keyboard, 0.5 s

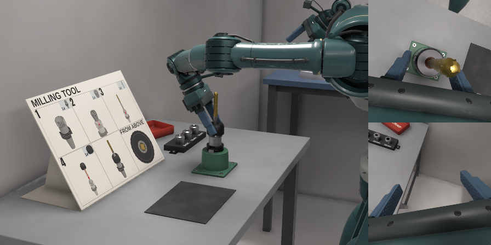R 377 306 2022, -71 67 24, -1 -34 94, 110. L 88 471 1598, 48 87 -15, -29 0 -96, 67. Base. Camera 599, 0 28 96, 100 0 0

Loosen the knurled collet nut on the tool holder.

L> r1 w1 e25
